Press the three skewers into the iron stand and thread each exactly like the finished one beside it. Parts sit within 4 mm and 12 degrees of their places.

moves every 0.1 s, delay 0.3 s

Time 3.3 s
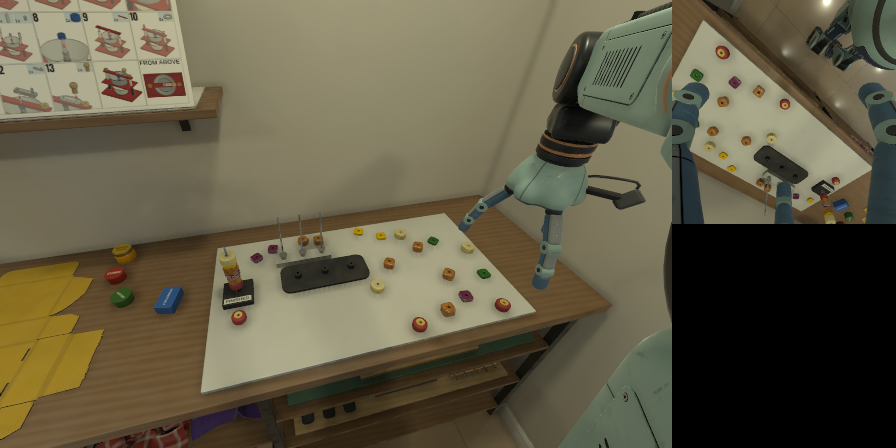C537 R575577340500600500410500457142t500418647i571541647m429541647e540510260

hold
R500497500
R500489500e501490499
R500482501501500500500e501480499
R499480503e502474499
R499487502e502480500
R500496499499500500500e501490501
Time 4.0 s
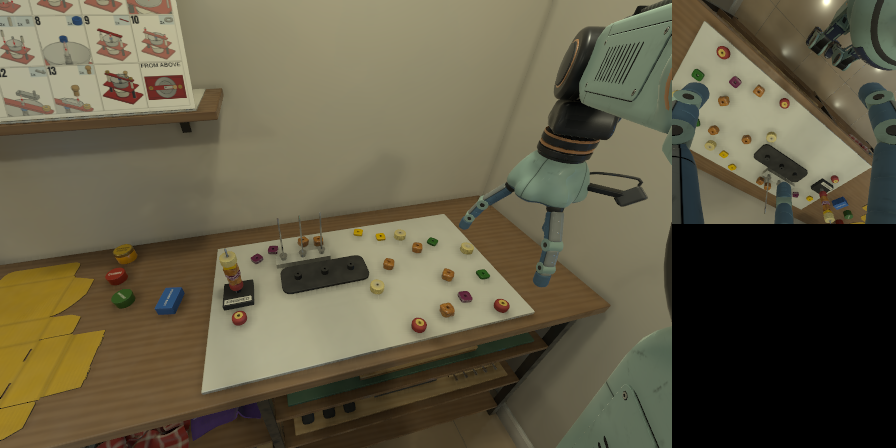C537 R575576341500600501410500457142t500418647i571541647m429541647e540510261

R501501497
hold
hold
hold
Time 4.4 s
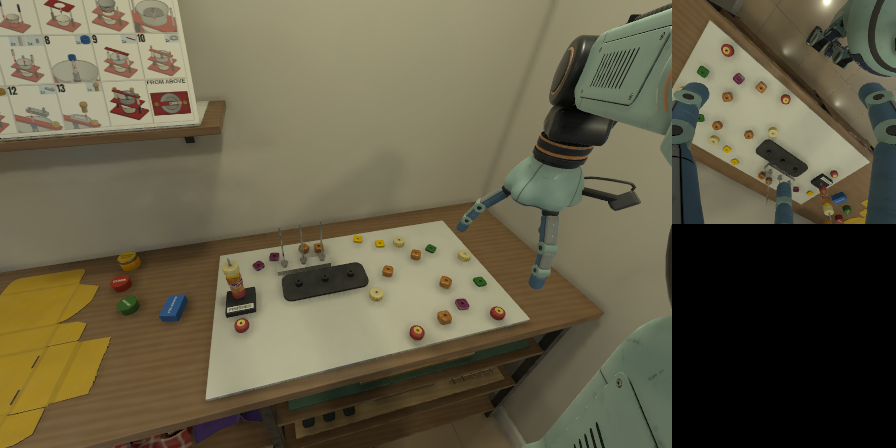C538 R575579340500600500410500457142t500418647i571541647m429541647e541509260

hold
B506500492
B517499476
B530497458
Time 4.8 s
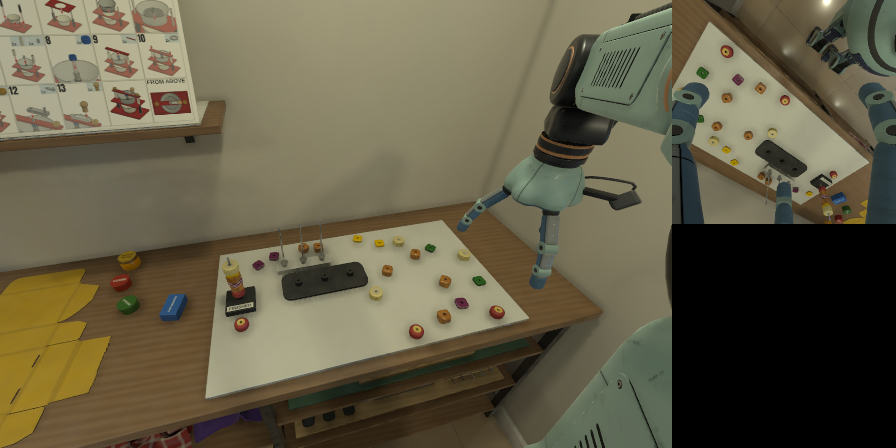C537 R575578341500600500410500457142t500418647i571541647m429541647e541509260

B537496447
B538496446
B532497454
B522498468
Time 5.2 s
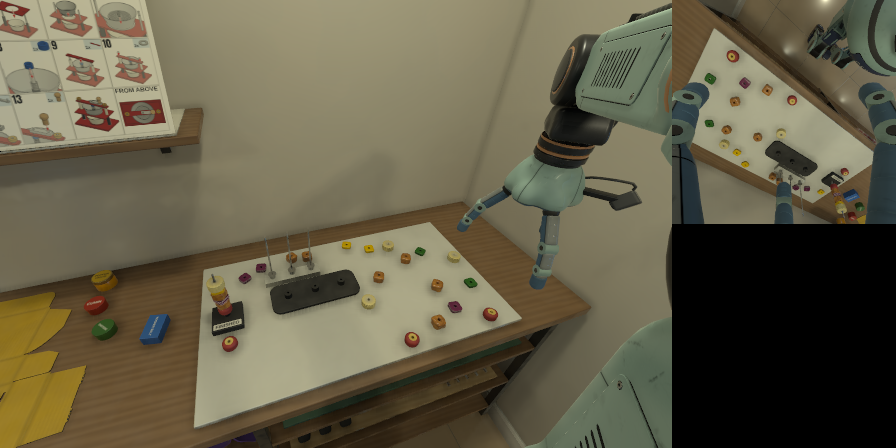C537 R575578341500600500410500457142t500418647i571541647m429541647e541509260

B509499487
hold
hold
hold
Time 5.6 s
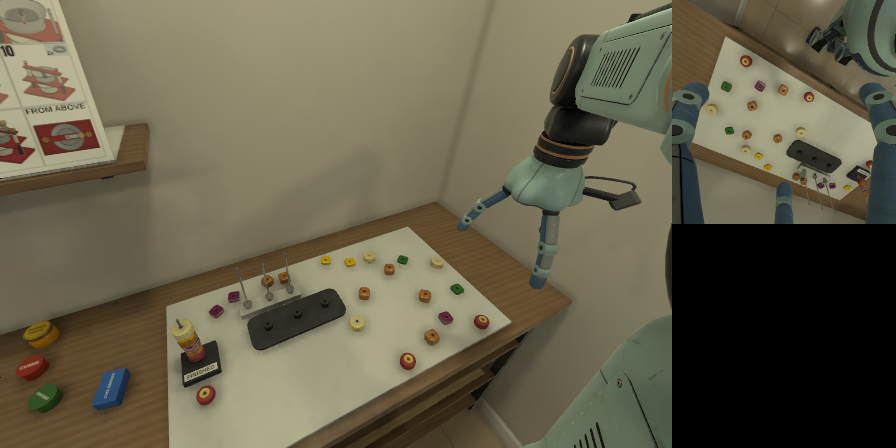C538 R575578340500600500410500457142t500418647i571541647m429541647e541509259

hold
hold
hold
hold
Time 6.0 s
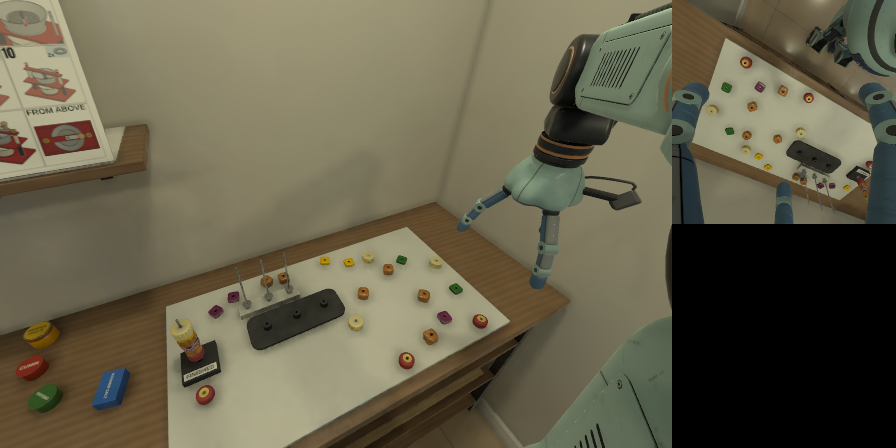C537 R575578341500600500410500457142t500418647i571541647m429541647e541509260

R486503504500502500500t500507500i494497500m506497500
R471506509500504500500t500512500i490494500m510494500
R460509512500505500500t500511500i490494500m510494500
R454512514500505501500t500509499i491495499m509495499
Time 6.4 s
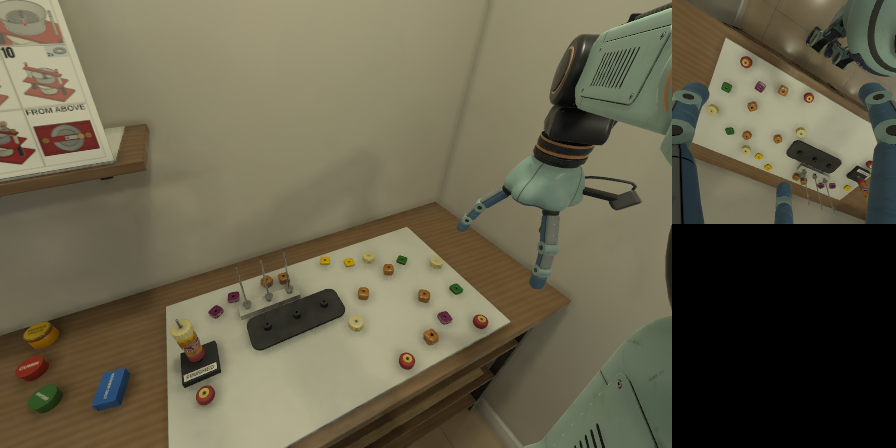C537 R573579341500600500409500458142t500420647i570540647m430540647e540509260

R452515515500506501500t500506500i491495500m509495500
R452515515500506501500t500505500i490495500m510495500
R452515515500506501500t500506500i490494500m510494500
R452515515501506501500t500507500i490494500m510494500
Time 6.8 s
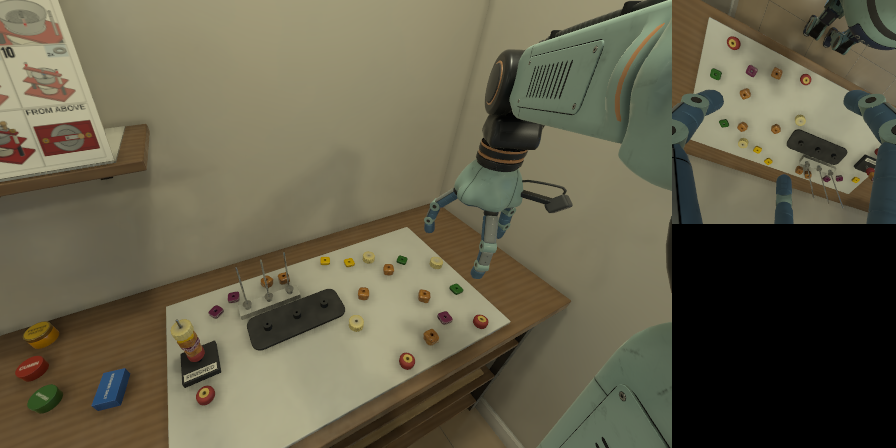C537 R554584347501600500406500465116t500433647i557533647m443533647e542509262

R452516515501506501500t500508500i490494500m510494500
R452516515500506501500t500508500i490494500m510494500
R451516516500507501500t500508500i491495500m509495500
R452515516500506501500t500508500i496497500m504498500
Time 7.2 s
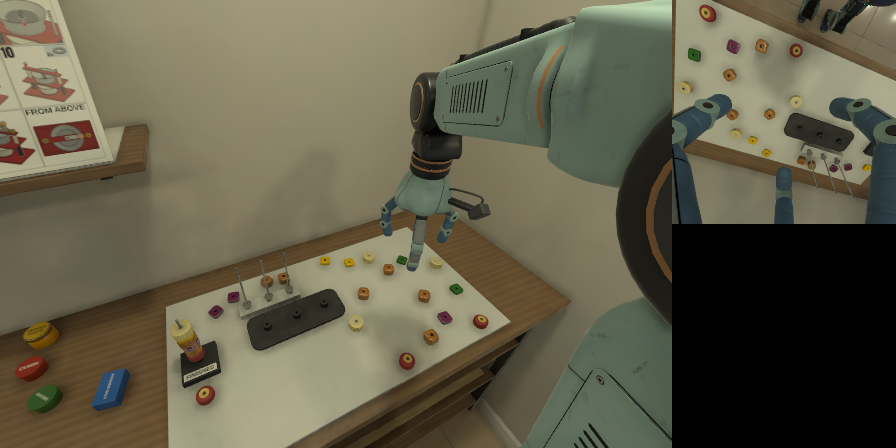C537 R533591354501600500403501474093t500441647i545526647m455526647e542510269

R451515516500506501500t500508500i497498500m503498500
R452516515500506501500t500506500i499500500m501499500
R452516515501506501500t500509499i486492497m514492497
R451516516501506501500t500504500i499499500m501499500
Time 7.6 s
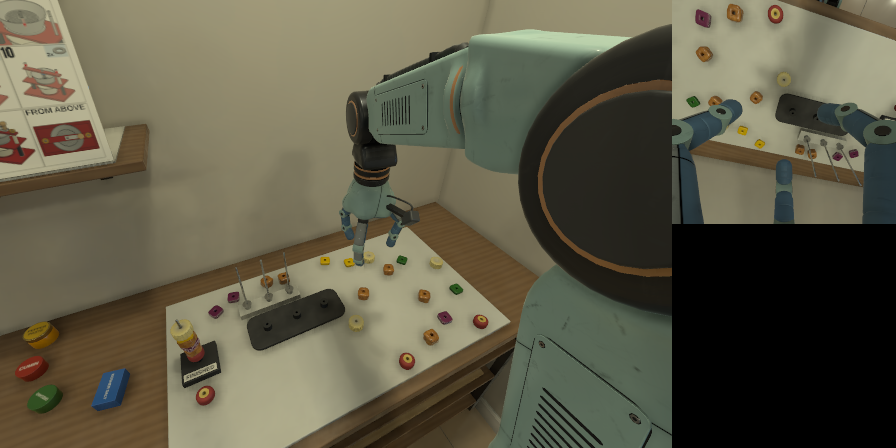C537 R511598361501600499401501483075t500451647i538522647m462522647e537513281

R452516516500506501500t500508499i491495498m509495498
R451516516500507501500t500501500i506503501m494503501
R451516516500507501500
R452516515501506501500
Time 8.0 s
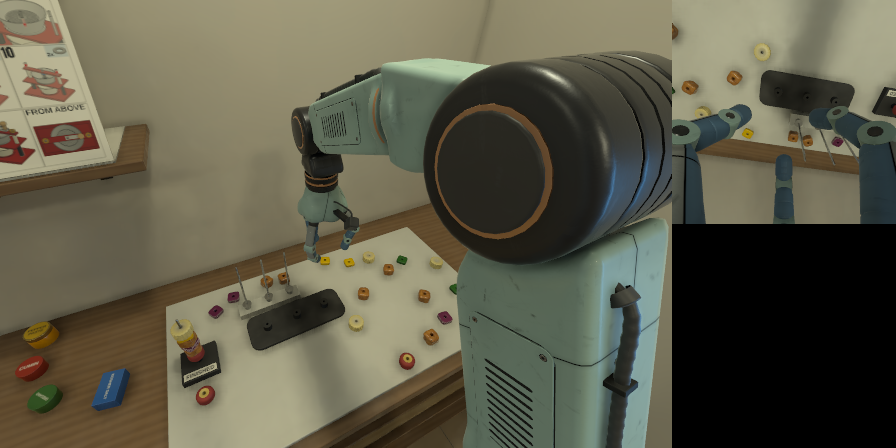C537 R490605367501600500400501492060t500458646i532518646m468518646e527518293

R452516515501506501500
R454515515500506501500i501501500m499501500
R460514513500505501500
R468511510500504501500
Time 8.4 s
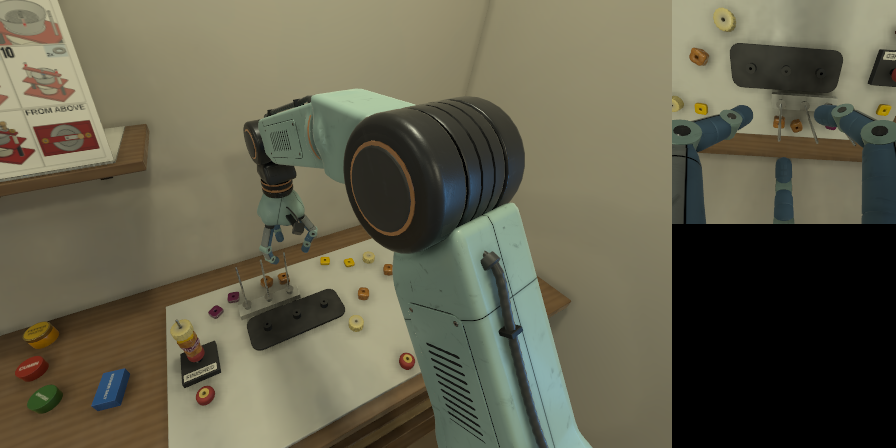C537 R468612374501600500400501502066t500459646i536520647m464520647e515528304

R482505506
R495502502
hold
hold
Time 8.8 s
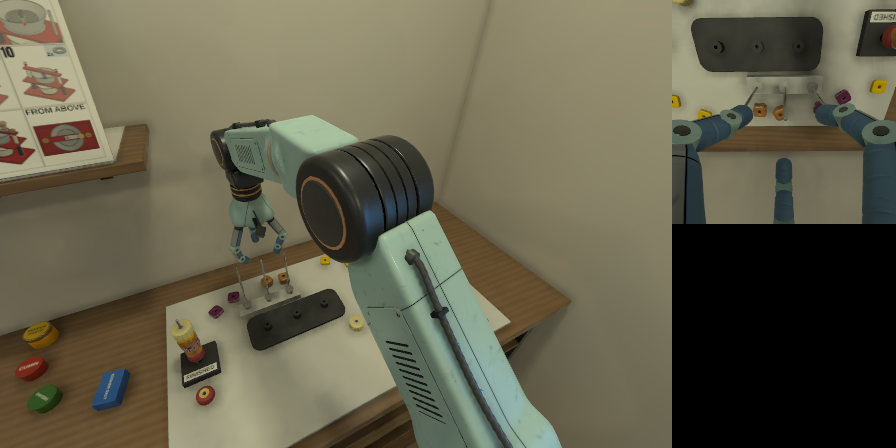C537 R454616378500600499400500508067t500459646i536521647m464521647e506537311

R501509501t500505500i495497500m505497500
R502519502t500511500i490494500m510494500
R501531502t500511500i490494500m510494500
R500540501t500511500i490494500m510494500
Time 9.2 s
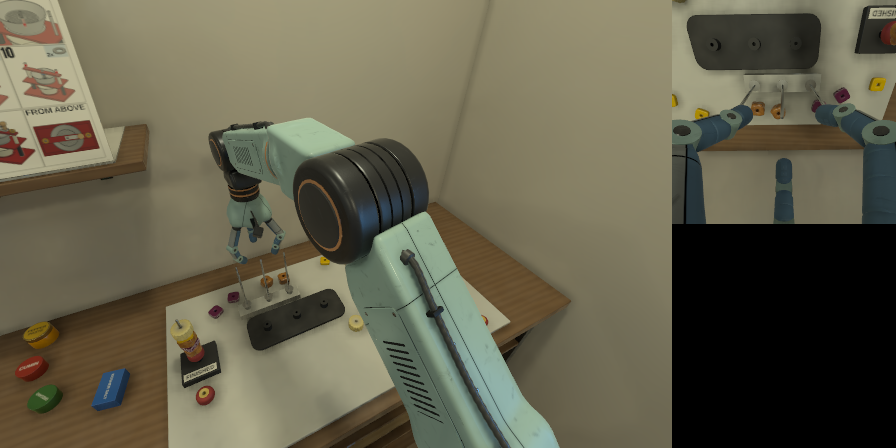C537 R454618379500600500400500508066t500460646i535520647m465520647e506537311

R500546501t500511500i489494500m511494500
R500547501501500500500t500503499i495497498m505497498
R500538500t500515494i481489490m519489490
R500527500t500503499i495497498m505497498
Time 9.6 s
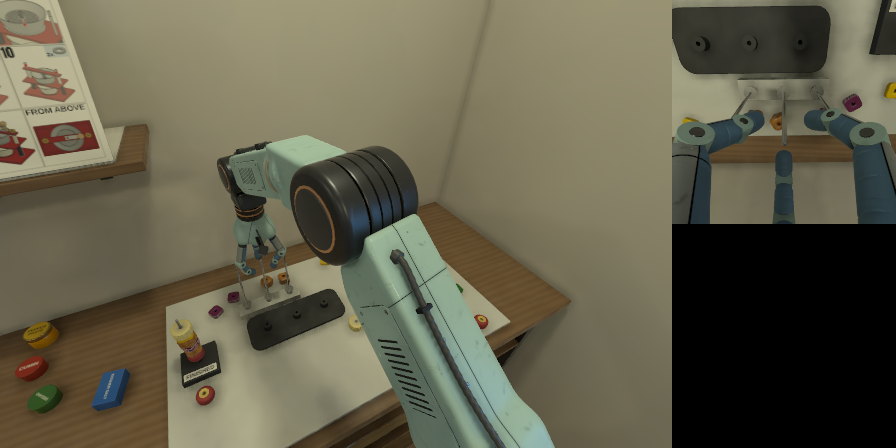C537 R455635379500600499400500508038t500474646i523513647m477513647e504542314

R500517500t500516494i481489491m519489491
R500511500t500497503i506503505m494503505
R500505500t500504499i495497498m505497498
Rt500506498i493496496m507496496
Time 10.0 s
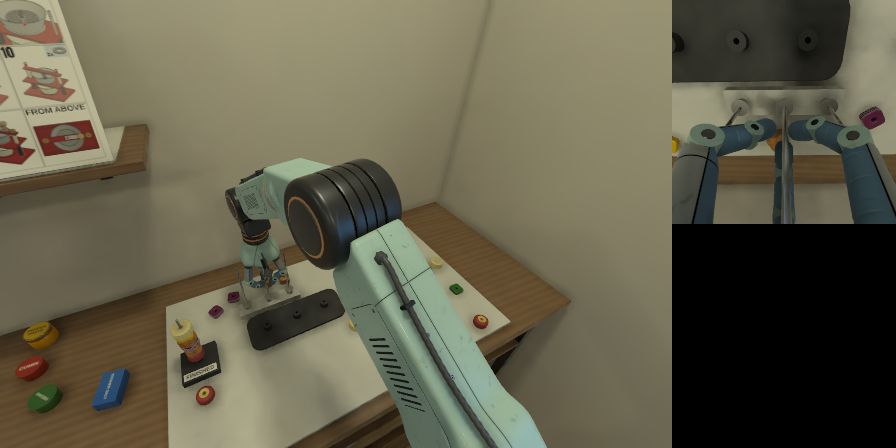C537 R455648379500600500400500508012t500483643i511506642m489506642e502546317

Rt500496503i507504504m493504504
Rt500493504
Rt500491505i513508507m487508507
R500497499t500496501i505503502m495503502
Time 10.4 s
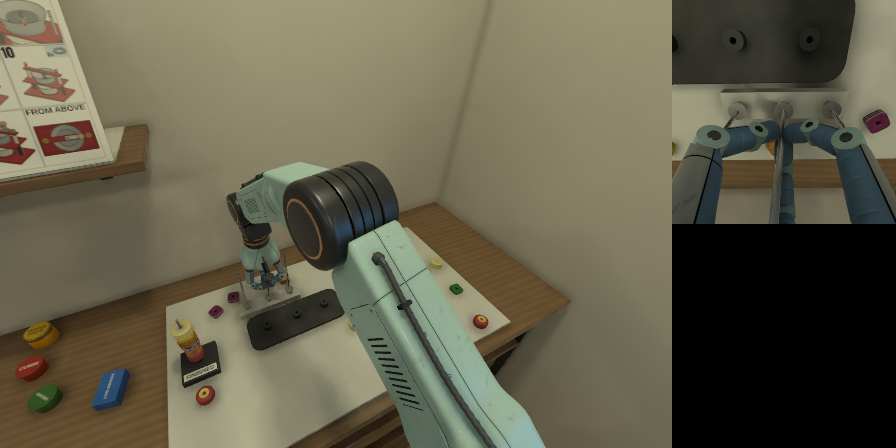C537 R455649379500600500400500508003t500488643i507504641m493504641e502546317

R500494498t500499500
R500495499
R500498500
hold
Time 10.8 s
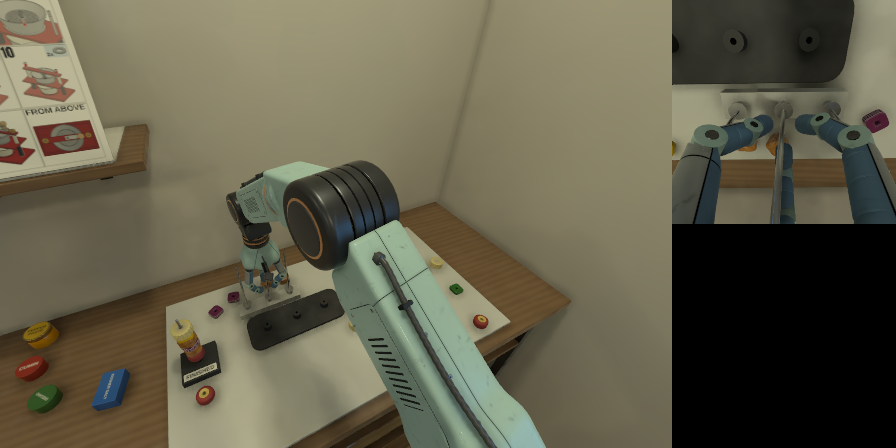C537 R455648379500600500400500508025t500480647i518510647m482510647e502545316

hold
Rt500512500i489494500m511494500
hold
hold
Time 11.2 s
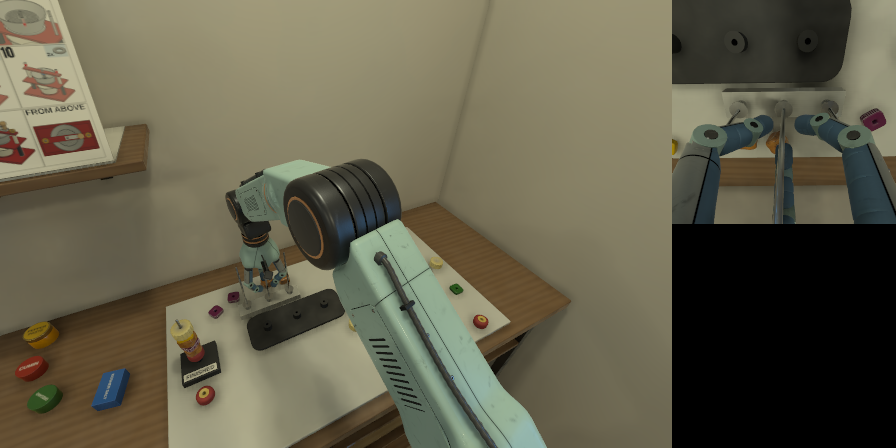C537 R455647379500600500400500508025t500480647i518510647m482510647e502545316

hold
hold
Rt500503499i497498498m503498498
Rt500504499i496497498m504497498
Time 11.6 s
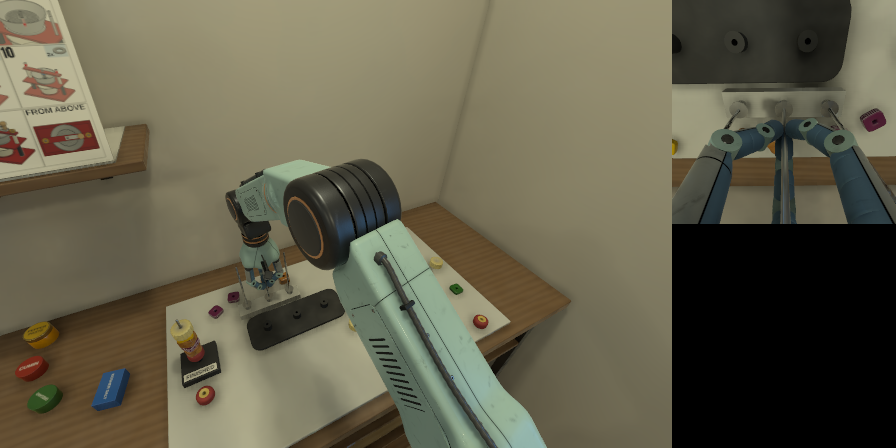C537 R455647379500600500400500508003t500491647i508505647m492505647e502545316

Rt500505498i495496497m505497497
Rt500505498i494496497m505496497
Rt500505497i494496496m506496496
Ri493496496m507495496
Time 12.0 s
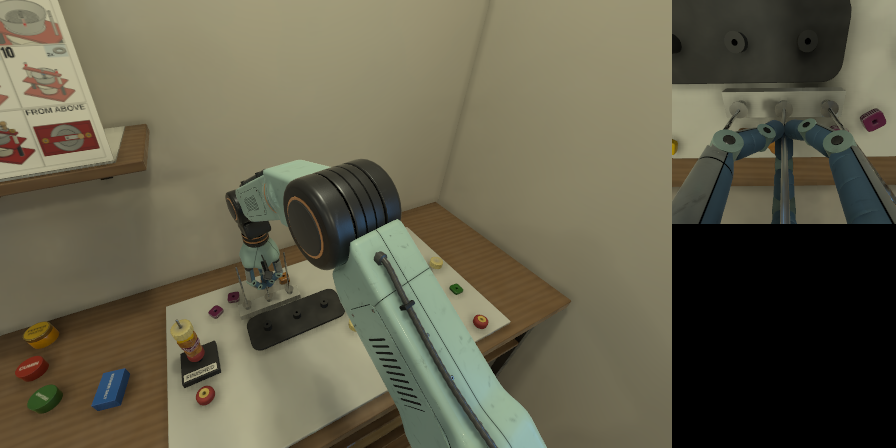C537 R455647379500600500400500508002t500492647i508504647m492505647e502545316

hold
R500497500t500502499i498499499m502499499
R500486500t500505498i494497497m506497497
R500474498t500507497i491495495m509495495
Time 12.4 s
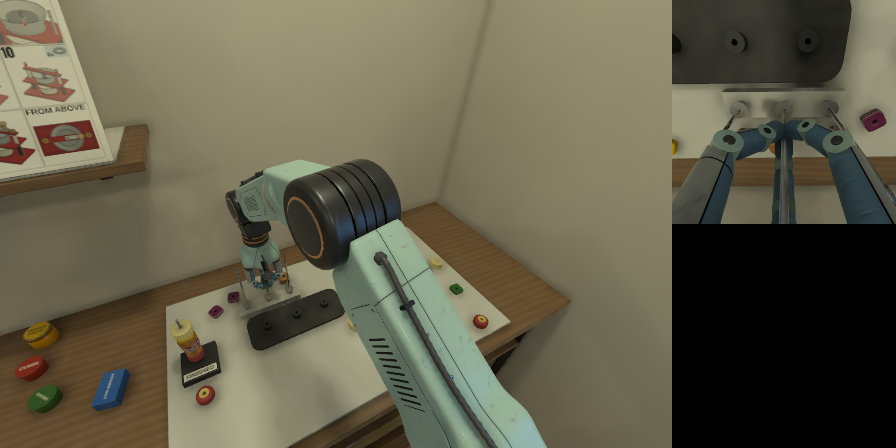C537 R455647379500600500400500508001t500492647i507504647m492504647e502545316

R502466487
R503466475
R505478463
R505494458499499499500
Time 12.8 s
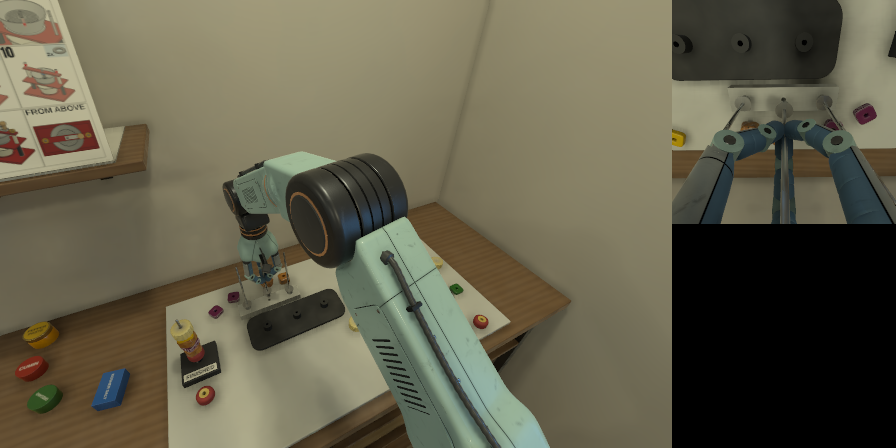C537 R455638376500600500400500508001t500492647i507504647m493504647e504540312

R504509466
R502519479
R501514491
R500505498
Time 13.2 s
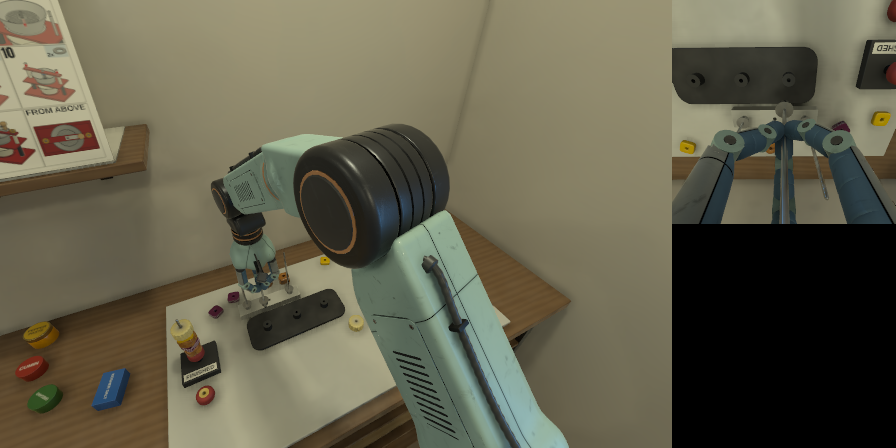C537 R457634361500600500400500507000t500492647i507504647m493504647e508530303

hold
hold
R500504499
R501509499
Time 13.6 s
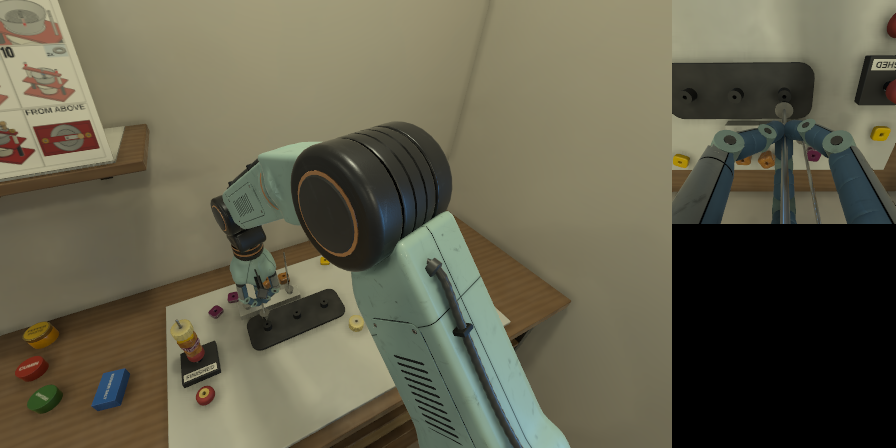C537 R457637358500600500400500508000t500492647i507504647m493504647e508531302

R501509499
R500506500
R500505500
R500505500
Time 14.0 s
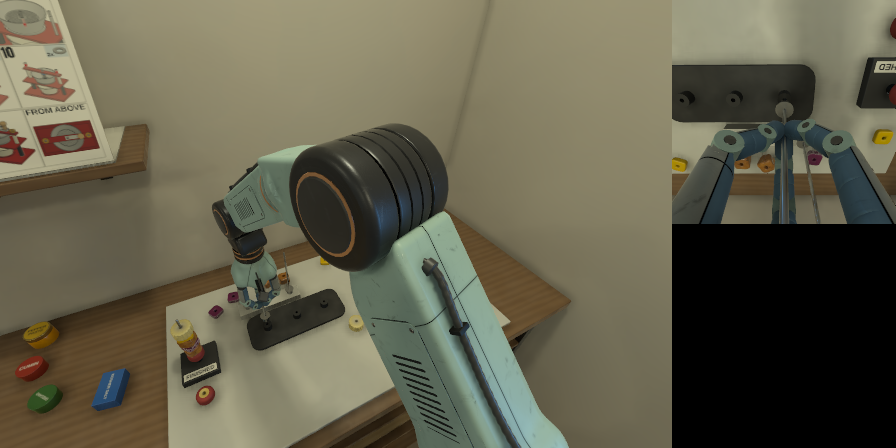C537 R457640358501600500400501507000t500492647i507504647m493504647e507531303

R500503500
R500501500
hold
hold
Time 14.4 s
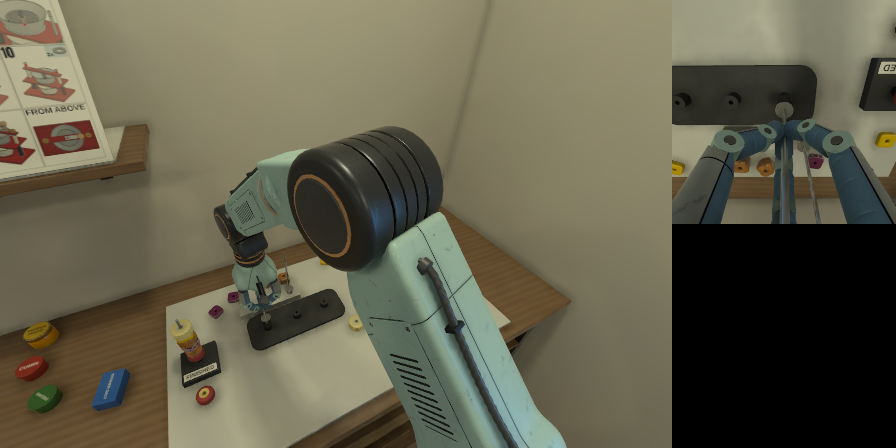C537 R457642358500600500400501507000t500492647i507504647m493504647e507532304

R500507500t500508495i489493493m511494493
R500515500t500509495m512493493
R500516500
R500514499
R500516500500500500500
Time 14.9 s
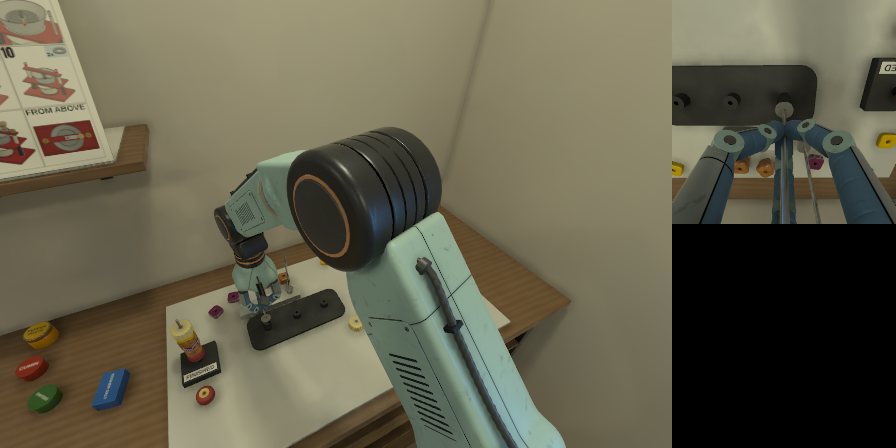C537 R457644358500600500400501507000t500492646i507504647m493504647e506533305

R500514500
R500514500
R499512500
R499507500
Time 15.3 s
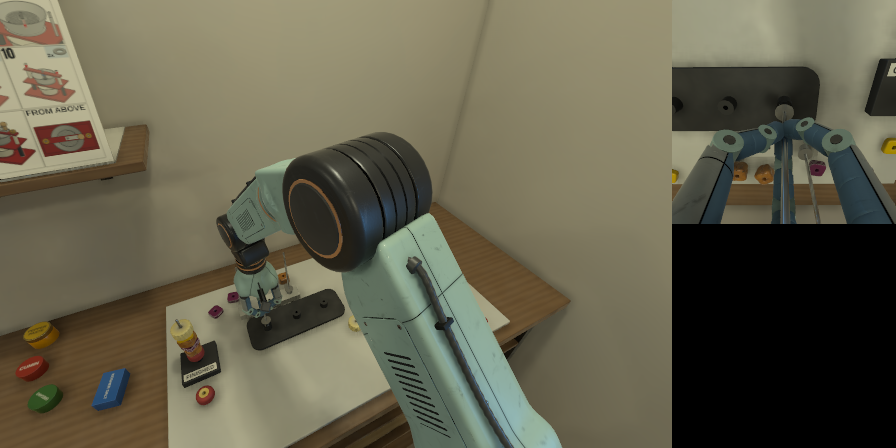C537 R457647359500600501400500507000t500493646i508502646m493504646e505534306

R500502500
R500499500
R499497500
R499497501
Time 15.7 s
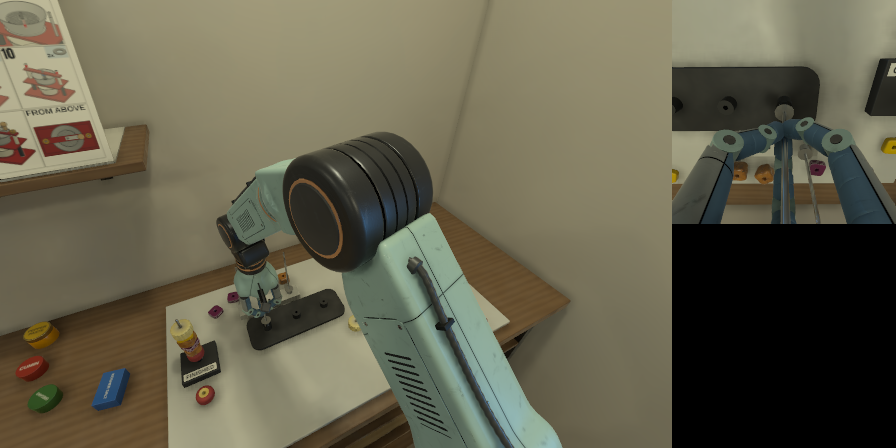C537 R457647358500600500400500507000t500493646i508502646m492504647e505533305

hold
hold
R500499500t500507497i490497495m509495495
R500500500t500502499i497499498m503498498
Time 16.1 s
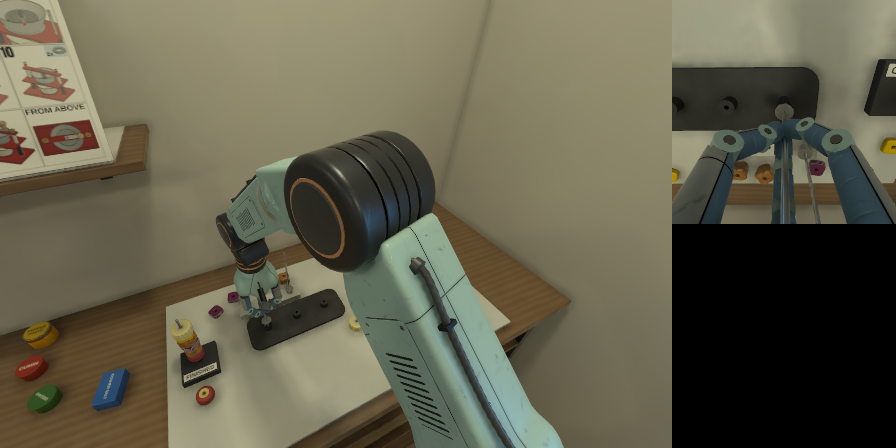C537 R457646358500600500400500507000t500493646i508502646m493504647e506533305

Rt500499500i501501500m499501500
R500499500t500497500i503502500m497502500
Rt500495500i504502500m496503500
R500496500t500488499i509507499m490506499
R500485500t500490500i507506500m492505500
R500471500t500494500
R500459499
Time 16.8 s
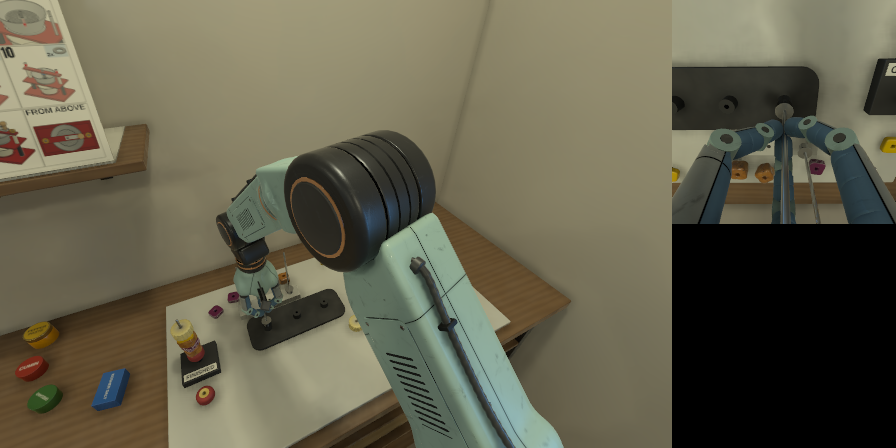C537 R457646358500600500400500507008t500488647i512504646m489506647e506533305

R500452500i500501500
R496453503
R490458508
R478474519
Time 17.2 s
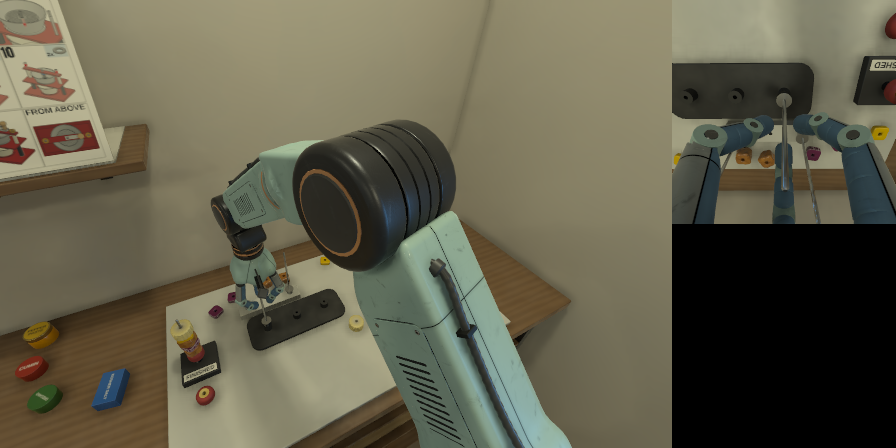C537 R457631358500600500400500508024t500480647i517509646m483510647e510528300

R467490529
R466500530
R473503524
R486503513
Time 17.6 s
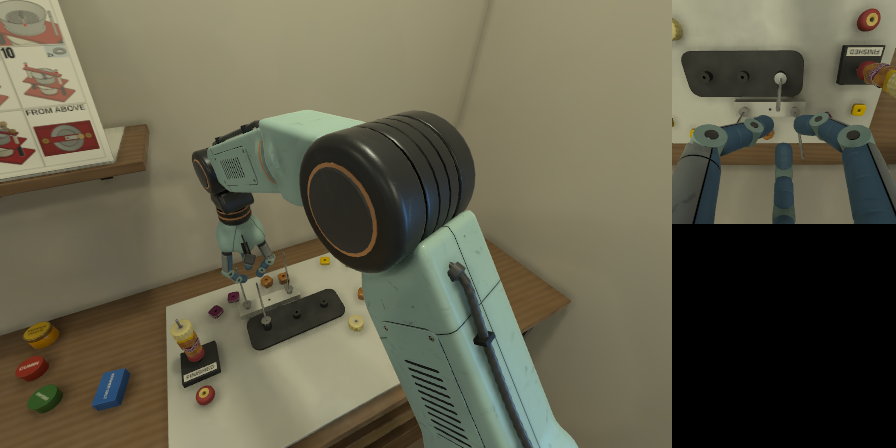C537 R450616364500600500400500508024t500480647i517509646m482510647e505532304

R496502504
hold
hold
R499508501
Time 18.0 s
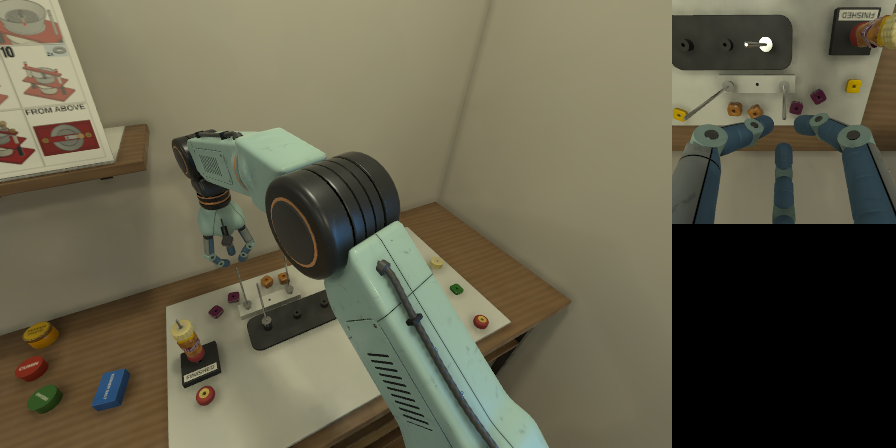C537 R441617372501600500400501508024t500480647i517510646m482510647e500540309

R499518501
R500531501
R500540501
R500544500
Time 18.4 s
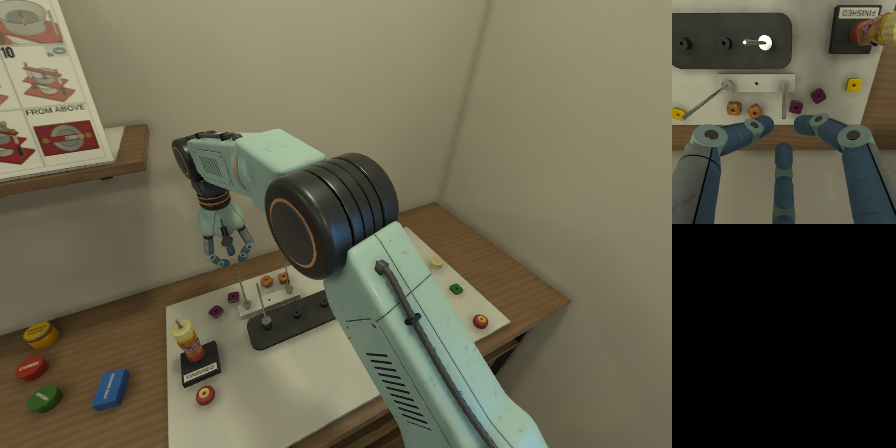C537 R441619372500600500400500508024t500480647i517510646m482510647e499541310

R500543500
R500536500
R500526500
R500516500
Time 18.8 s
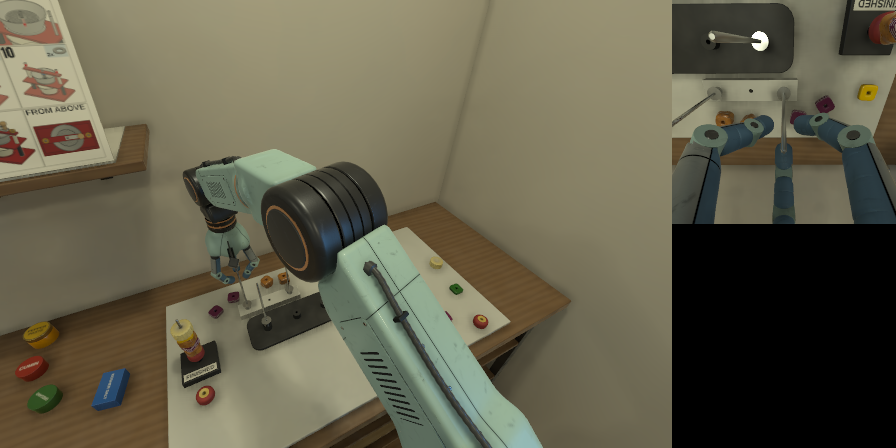C537 R441636373500600500400500508024t500480647i517510646m482510647e497546313

R500508500
R500504500
hold
hold
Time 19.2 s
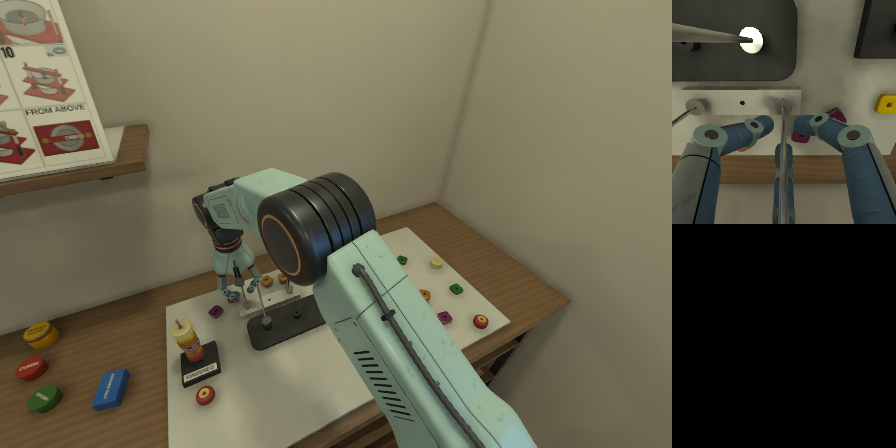C537 R441647373500600500400500508024t500480647i517510646m482510647e495549314

hold
Rt500512500i490494500m511494500
hold
Ri491495500
hold
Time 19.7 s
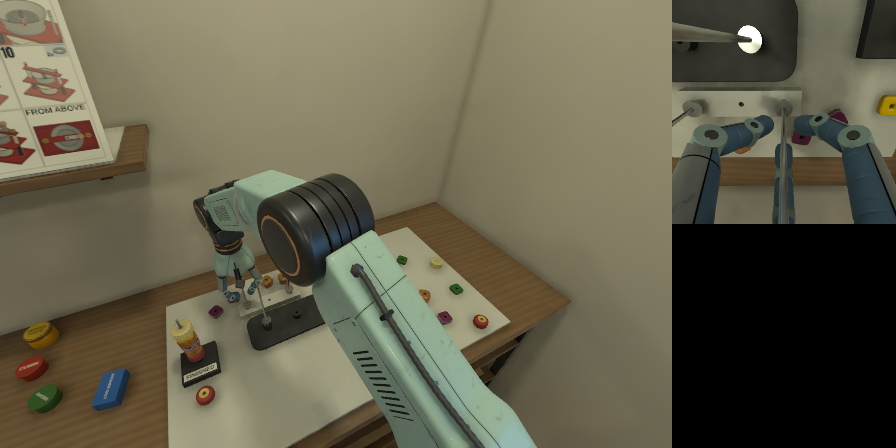C537 R441647373500600500400500508024t500480647i517509646m482510647e495549314

Ri497499500
Rt500503499i496498499m502499499
Ri494498498m504498498
Rt500504498i494497497m505498497
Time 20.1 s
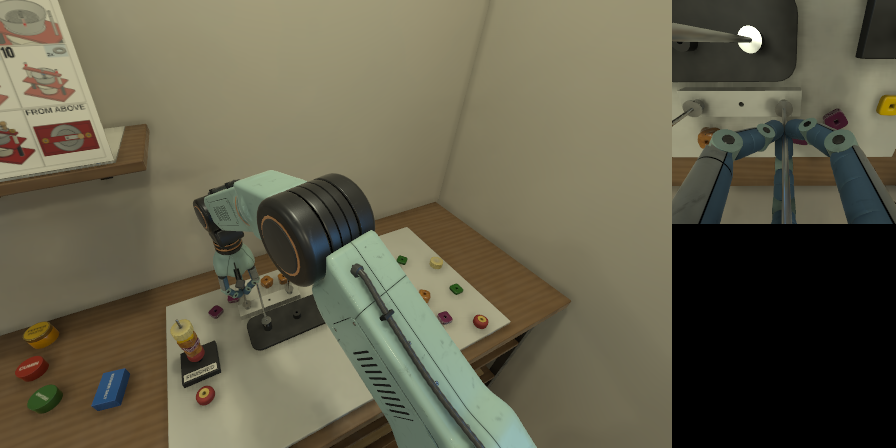C537 R441647373500600500400500508003t500491647i509505647m492505647e495549314

Rt500505498i493496496m506497496
Rt500505497i493496495
Ri493495494m507496495
hold
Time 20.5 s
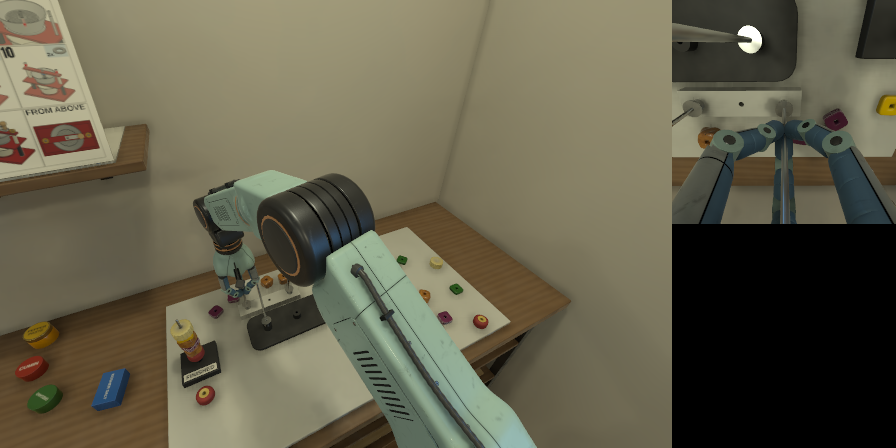C537 R441647373500600500400500508002t500492647i507505647m492504647e495549314

R500497500t500501499i498499499m502499499
R500485500t500505498i494497498m505497498
R503473501t500507497i491495496m508496496
R517468505
